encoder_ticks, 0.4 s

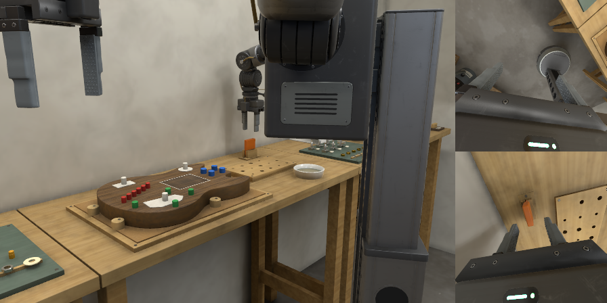R joints 101 83 -121 59 -73 11 10, 328 -773 133, 0 -1 -100, -85 53 0, 53. L joints 3 132 6 131 -65 36 140, 322 460 403, 0 0 -100, 0 -100 0, 110. Torso joints 833. Base. Camera 33 863 443, 23 -94 -24, -97 -23 -1
3199,2992,672,2722,1212,2169,2157,53,2081,3551,2114,3534,1308,2459,3641,110,833,0,0,2048

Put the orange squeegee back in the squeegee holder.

3287,3081,738,2880,1092,2065,2213,60,2075,3551,2116,3533,1310,2456,3642,110,834,0,0,2048
